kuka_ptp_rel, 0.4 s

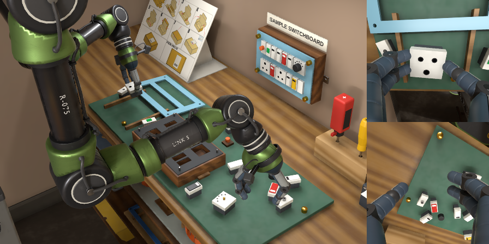R joints 5 -7 106 -32 -75 -126, 456 -311 165, 0 0 -100, -53 85 0, 56, tips 0 -37 146, 12 36 147, -12 36 147. L joints 30 12 76 32 -106 55, 492 393 113, 10 6 -99, -13 -99 -7, 43, tips 0 29 145, 12 -31 147, -12 -31 147. Torso joints 845. Base. Camera -122 -948 1006, 41 69 -59, 84 -55 -6

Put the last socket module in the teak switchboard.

R: PTP_REL {A1 0.03, A2 -0.09, A3 0.11, A4 0.02, A5 0.01, A6 -0.02}
R: GRIP(56.5)
L: PTP_REL {A1 -9.64, A2 -0.17, A3 1.49, A4 -17.10, A5 -3.65, A6 -30.17}
L: GRIP(27.7)
